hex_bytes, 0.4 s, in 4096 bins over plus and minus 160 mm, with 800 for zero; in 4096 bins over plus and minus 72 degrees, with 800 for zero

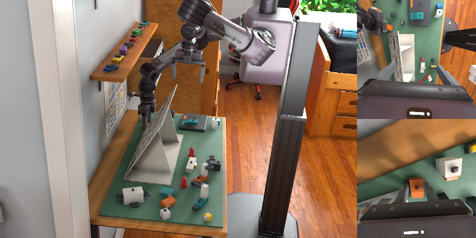R -118 929 1792, 1 100 0, 37 -1 93, 42. L 67 613 1628, 0 100 0, 97 0 -22, 110. Base. Camera 954, 2 45 89, 100 -4 0

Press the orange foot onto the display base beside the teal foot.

7FF80481D807803801B7E800800800800800800000800800800
